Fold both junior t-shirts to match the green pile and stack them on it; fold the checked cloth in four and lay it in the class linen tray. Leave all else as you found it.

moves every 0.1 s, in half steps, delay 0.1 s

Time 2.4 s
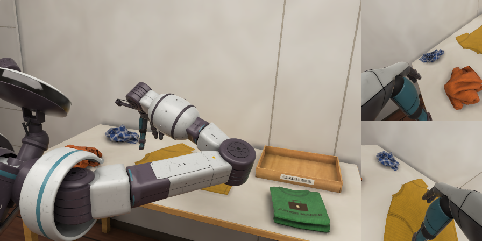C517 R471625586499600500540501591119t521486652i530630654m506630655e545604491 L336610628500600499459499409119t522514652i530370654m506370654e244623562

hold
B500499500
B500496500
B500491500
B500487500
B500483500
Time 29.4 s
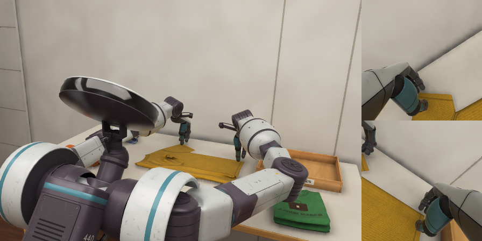C517 R578661633500600500536500593028t522534653i530582654m506583654e589620495 L509661684500600500464500407028t521466653i530418655m506418654e423625576

R501518502 L490520502
R501524502 L486526503
R501524502 L488524503
R500518500 L494516500
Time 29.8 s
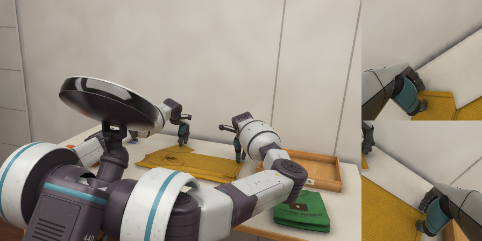C517 R579664633500600500536500593028t522534653i530582654m506583654e589622495 L507664684500600500464500407028t521466653i530418655m506418654e421627576

R500510500 L497510499
R500510500t500501500
Rt500504500i500497500m500499500 L501510502
Rt500508499i499495499m500497499
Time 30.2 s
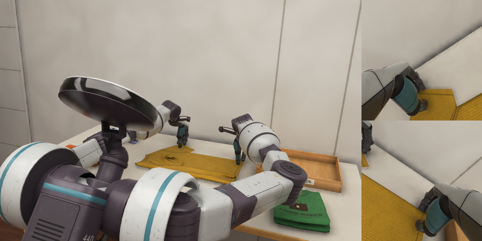C517 R579665633500600500536500593027t522535652i530582654m506583654e589623495 L506665684500600500464500407027t521465653i530418655m506418654e420628576

hold
Rt500505499
Rt500501500m500499500 Lt500502501
Rt500498501i500501501m500500501
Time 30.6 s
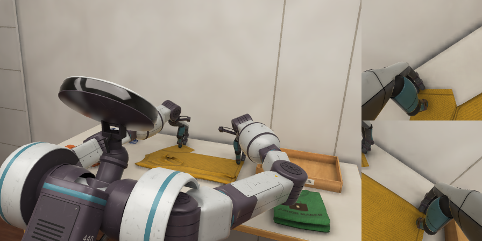C517 R578666633500600500536500593017t522541652i529578654m506580654e589623495 L506665684500600500464500407027t521465653i530418655m506418654e420628576

Rt500497501
hold
Rm500499500
Rt500500501i501498500 Lt500499500i500502500m500501500
R500508500t501510498i500492498m500495499 L498510501t500496500i500505500m500504500
R499510496t502521493i500485495m500492497 L497510499t500495500i500505500
R499510496t503529488i499481493m500489496 L499510496i500505500m500504500
R500506496i500485494m500491497 L499510496t500495500i500505500m500504500
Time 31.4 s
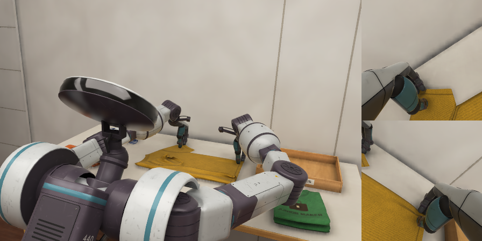C517 R578666633500600500536500593004t522548650i529572652m506575653e589623495 L506665684500600500464500407021t522463653i530422655m506421654e420628576

R500506496t502517492i500487495 L497510497t500496500i500505500m500504500
R500508496t502513495i500488496m500496499 L497510497t500496500i500506500m500504500
R500508496t503514494i499487495m500496499 L497510497t500496500i500506500m500504500
R500508496i499486495m500496499 L497508497t500496500i500506500m500504500
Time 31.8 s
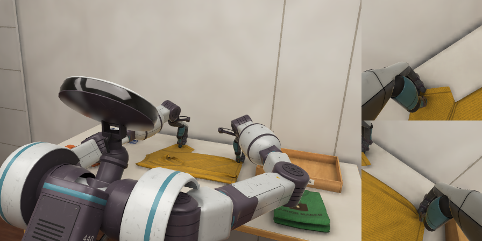C517 R578666632500600501536500593000t522558647i530569652m506568651e590624494 L506665682500600500464500407011t522458653i530428655m506425654e418629577

R500510494t503515494i499484494m501495499 L499510496t500496500i500506499m500504500
R500510494 L499510496t499496500i500507499m500504500
Rt504516493i500483493 Lt500496500m500504500
Rt504517492i500482493m500495498 Lt500496500i500505500m500504500
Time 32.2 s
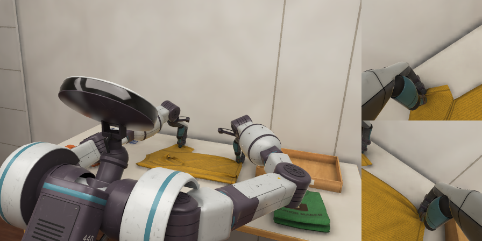C517 R577666630500600501536499593000t521558648i529569653m506566651e591624493 L505665681500600500464500407001t522453653i530434655m506430654e416630577

Lt500495500i500501499m500505500
R500512500 L498512501t500499499m500505500
Rt504518492m500495498 Lm500505500
Ri500482492 L499512503t500492498i499507498m500501499
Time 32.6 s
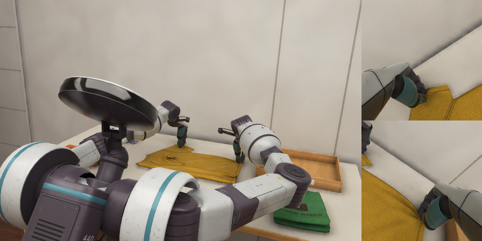C517 R577666630500600501536499593000t521558648i529569653m506566651e591624493 L505665681500600500464500407000t522452654i530433655m506436654e416630577

Lt502479493i499514495m500504497
Ri501481492m501495498 Lt504468487i498522491m501507495
Rt505519492 Lt504464484i498524489m501509495
hold
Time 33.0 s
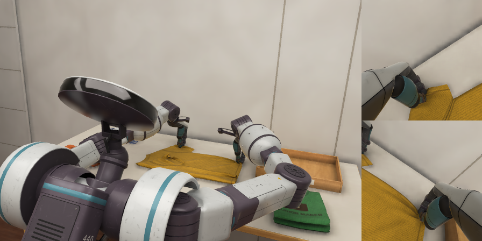C517 R577666630500600501536499593000t520558648i528569653m506565652e591624492 L505665681500600500464500407000t521450653i532435655m506437653e416630577

hold
Rt504519491i498481492m500495498
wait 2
Rm500495498
hold
Rt504520491i498480492
L499510503
R498510501m500495497 L499504503
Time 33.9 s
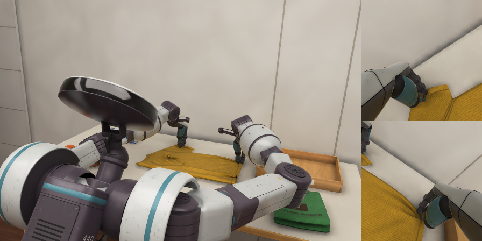C517 R578666630500600501536499593000t522559649i533568654m506564652e591624492 L505665681500600500464500407000t521449653i532436655m506437653e416630577

R498508501499500498500t503521490i496480491m500495497 L498496501502500499500
R497502499501500497500m500495498 L497482497504500499500
R497494497501500497500 L495470493506500498500
R498490494504502499500 L497462488506500498500
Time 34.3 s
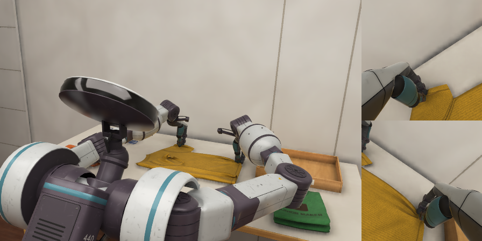C517 R577666630501600502536498593000t521559649i532568654m506561651e592624492 L504663681501600502464502407000t521449653i532436655m506437653e414631577

R498486494506502498500 L496462484506500498500
R499486492506500498500i497479491 L493464483506500498500
R497486493506500498500 L491468482506500498500
R498488494506500498500 L491468478506500498500
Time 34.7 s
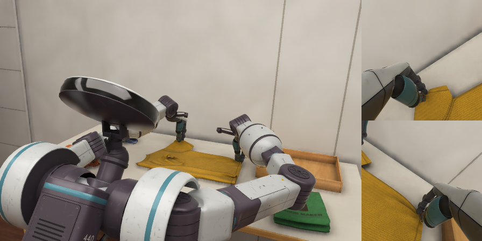C517 R577662629502600506536494593000t522561649i535565654m506561651e593624490 L504655677503600507464507407000t521449653i532436655m506437653e408630577

R498490494506500498500t504519491i493485493m501495498 L490468474506500498500
R497490493506500498500 L491470471506500498500
R497490493507500497500t504518491 L489472472506500498500e464496502
R497492493i497483492m500493497 L490478476504500499500
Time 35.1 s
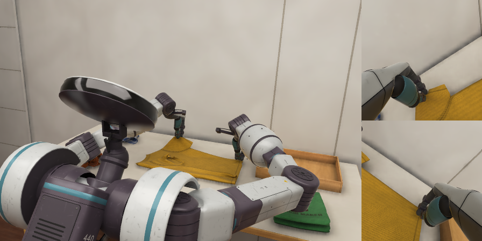C517 R576660627505599510536489592000t520563648i532564654m506563652e595624487 L501648672504599512465513407000t521449653i532436655m506437653e401631577

R499498496504500499500i497482491 L493490488502500499500
Rt505518491
Ri493487494
Rt504515493i494488495m501494497
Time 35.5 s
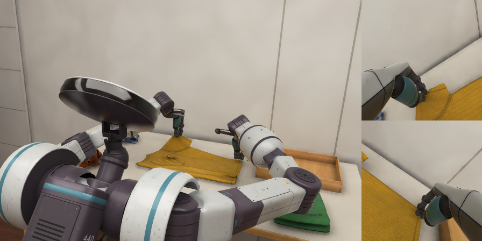C517 R576659627506599513536486592000t520564648i534560652m505562652e597625485 L500646670505599514465514408000t521449653i532436655m506437653e397631577

Rt503508496i497492497m501497499
Rt503501499i500494498m501498500
Rt502494501i501498500m500500501
Rt500488503i500503502m499503502
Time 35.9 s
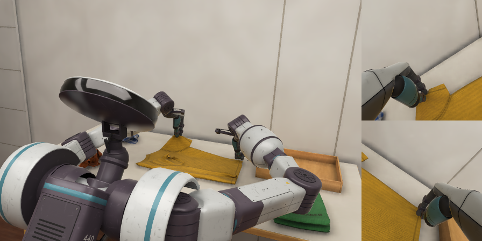C517 R576659627506599513536486592000t519563648i532563654m505563653e597625485 L500646670505599513465514408000t521449653i532436655m506437653e397631577

hold
Rt499489503i501504502
Rt499489502m499505503
Ri501504502
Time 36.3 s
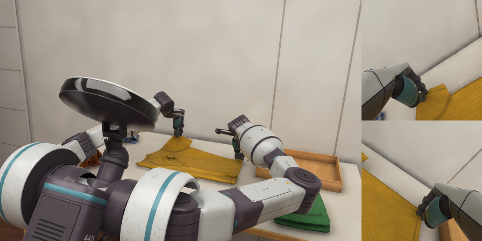C517 R576659627506599513536486592000t519561648i533563655m504562653e597625485 L500646670505599513465514408000t521449653i532436655m506437653e397631577

Rt498489502i501505501
Ri502505501m498506503
Ri501503501
Rt501508497i500497498m500497498
